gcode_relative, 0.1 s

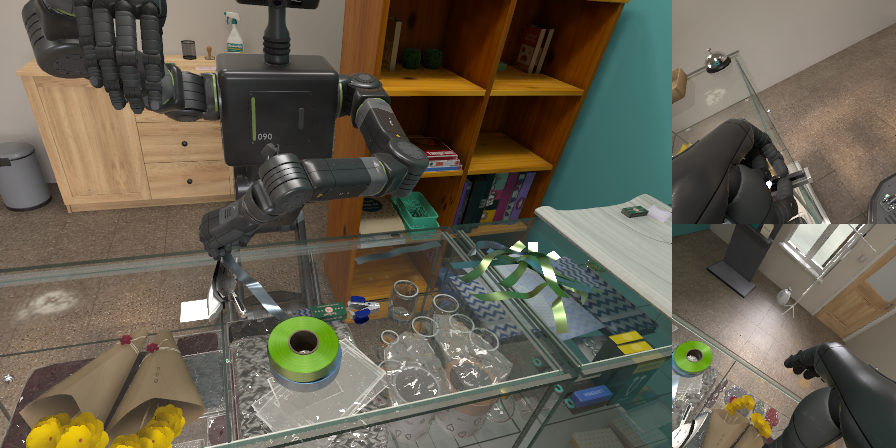R 544 -222 365, 0 0 -100, 100 0 0, 96, tips 15 -12 123, 21 106 124, 4 106 125, -13 107 122, -28 104 102. L 403 -158 16, -31 2 -95, 9 100 -1, 0, tips 17 -36 106, 19 -53 108, 6 -44 71, -10 -41 62, -21 -39 57. Camera 1051 -158 504, -79 26 -56, 26 96 8

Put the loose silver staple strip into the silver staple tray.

T2 G91 G1 X0.8 Y0.0 Z-0.4 A0.5 B-0.8 C0.4 S0.0
